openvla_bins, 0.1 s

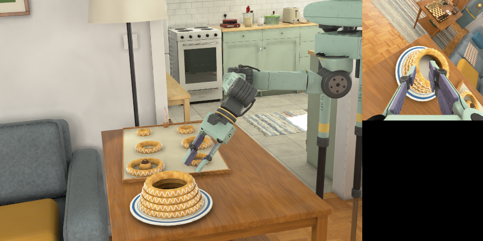R 38 121 1224, -56 82 -8, -77 -49 41, 30. Base. Camera 614, -5 -96 -29

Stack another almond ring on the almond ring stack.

125 121 146 128 129 128 69 128 128 128
